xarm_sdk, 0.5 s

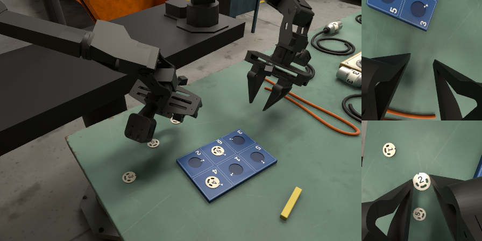R 427 -11 41, -14 38 -91, 94 33 -1, 27. L 540 163 56, -3 -36 -93, -100 7 0, 38. Camera 786 -318 444, -56 51 -66, 68 73 -2
right.set_servo_cartesian([427.5, -10.7, 41.1, -179.6, -23.9, 109.0])
right.set_gripper_position(346)
left.set_servo_cartesian([540.2, 162.9, 55.5, -180.0, -21.2, -94.2])
left.set_gripper_position(489)

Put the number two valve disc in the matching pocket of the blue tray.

right.set_servo_cartesian([506.3, -51.8, 34.8, -183.1, -31.7, 68.6])
right.set_gripper_position(309)
left.set_servo_cartesian([540.1, 162.9, 55.5, -180.0, -21.2, -94.2])
left.set_gripper_position(493)
